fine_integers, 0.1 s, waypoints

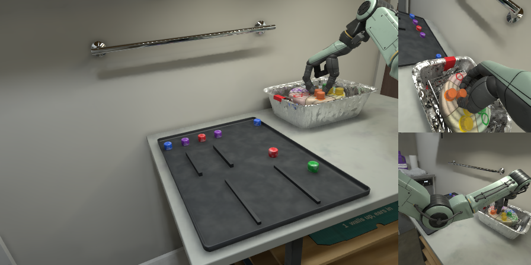R 764 39 112, 0 0 -100, 64 77 0, 21, tips 19 36 148, 31 78 149, 8 75 149, -13 50 69. Camera -122 405 386, 91 7 -41, 3 -99 -10
76362,3916,11224,-10731,-29499,-25,2087,1932,3645,14800,3097,7764,14947,792,7519,14916,-1349,5003,6852

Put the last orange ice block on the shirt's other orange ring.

76346,3844,11241,-10739,-29492,-24,2023,1948,3687,14784,3089,7748,14938,790,7515,14907,-1348,5035,6844
